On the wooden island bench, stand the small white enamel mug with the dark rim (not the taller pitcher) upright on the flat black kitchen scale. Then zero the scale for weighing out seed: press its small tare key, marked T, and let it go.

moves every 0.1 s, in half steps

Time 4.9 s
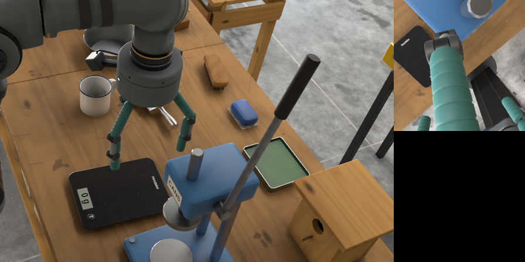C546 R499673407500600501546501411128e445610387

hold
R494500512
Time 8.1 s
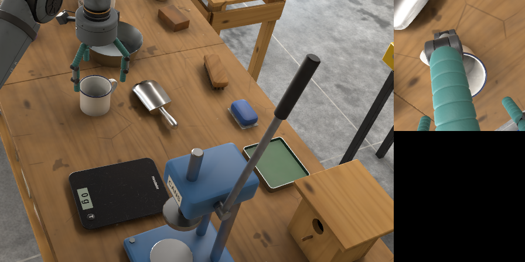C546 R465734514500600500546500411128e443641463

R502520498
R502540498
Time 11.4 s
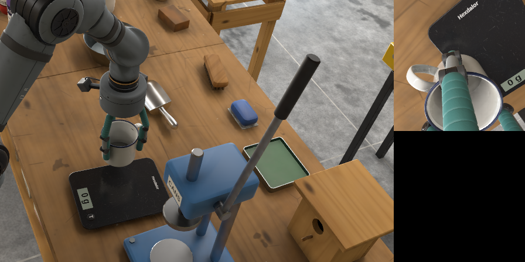C546 R488736458501600501546501411083e458622425

R534520413
R526530433
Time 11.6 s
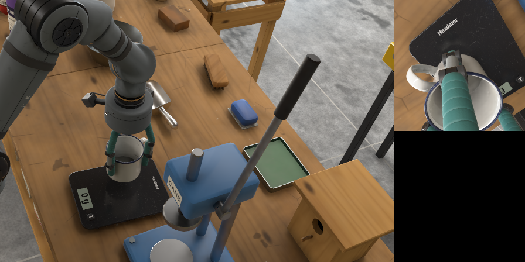C546 R492738448500600501546501411083e461622419

R515536464
R504530486
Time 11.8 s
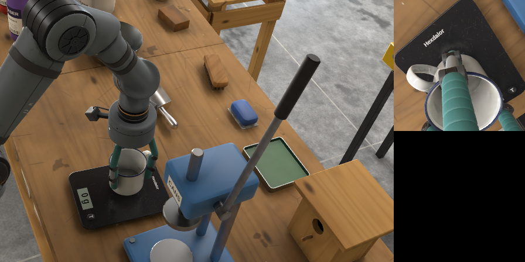C546 R494742443500600501546501411083e464624418

R500514498
hold
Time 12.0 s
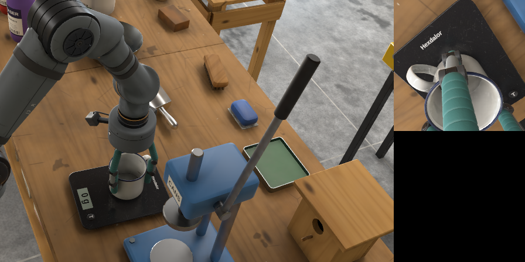C546 R494744443500600500546500411083e465624419

hold
hold
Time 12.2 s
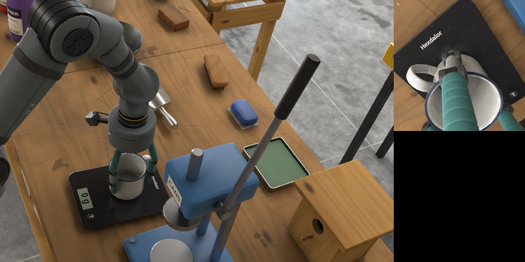C546 R494744443501600500546500411083e465624419

R500502502
R500506502
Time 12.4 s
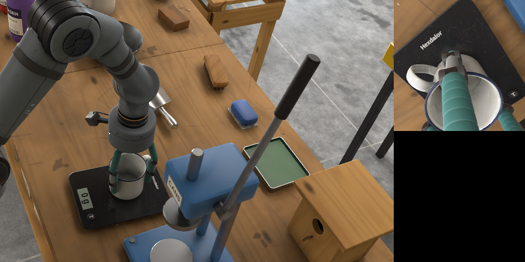C546 R494744443500600500546500411083e465625419

R500508500
R500508500
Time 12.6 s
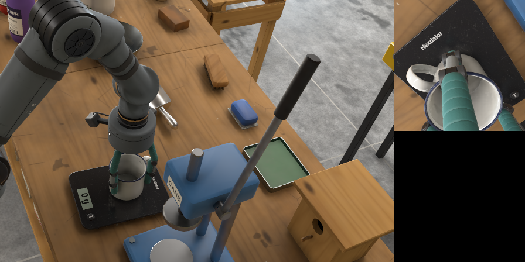C546 R494745443500600500546500411083e465625419

R500506500
R500506500
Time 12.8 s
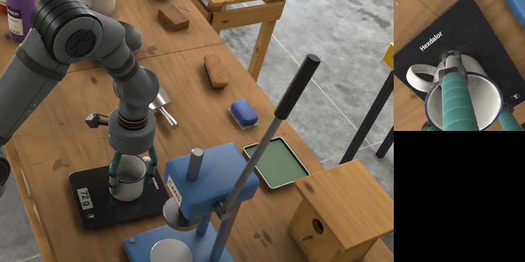C546 R494746443500600500546500411083e466625419

R500508500
R500500500
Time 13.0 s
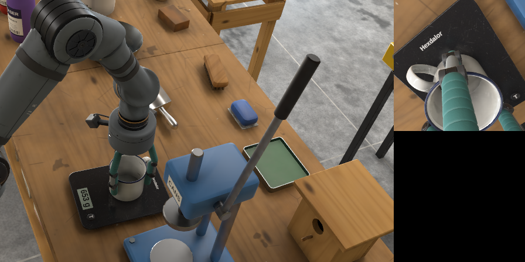C546 R494746443500600500546500411083e466626419

hold
hold
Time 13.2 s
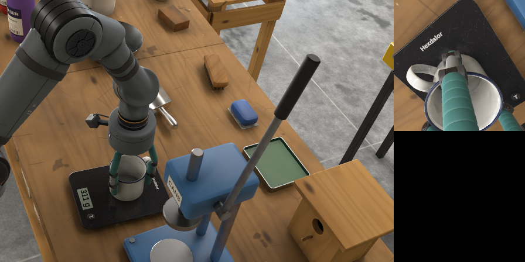C546 R495746443500600500546500411083e466625419

hold
hold
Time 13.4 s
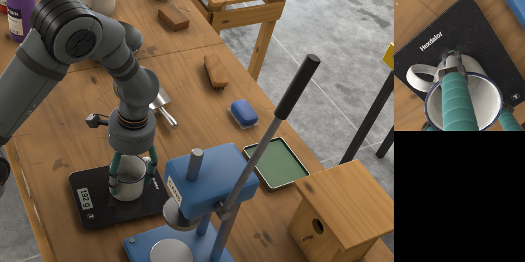C546 R494746443500600500546500411083e466625419

hold
R500500500500500500524
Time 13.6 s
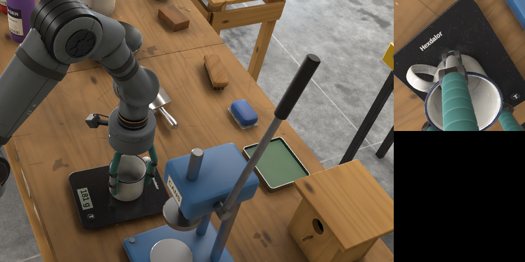C546 R494746443500600500546500411083e466625419

hold
hold
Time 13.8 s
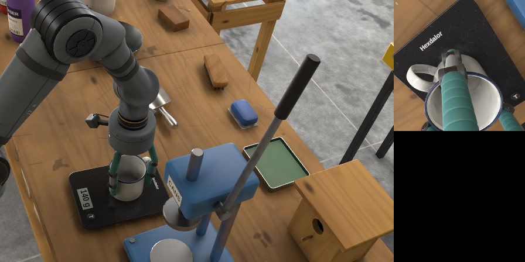C546 R494746443500600500546500411088e466625419

hold
hold
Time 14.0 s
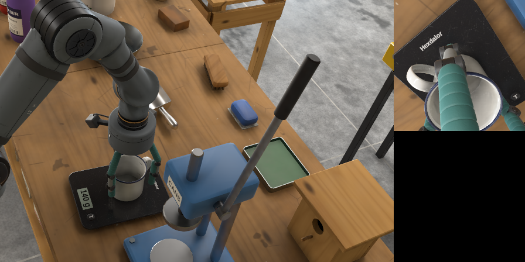C546 R494746443500600500546500411104e466625419

hold
R500492500
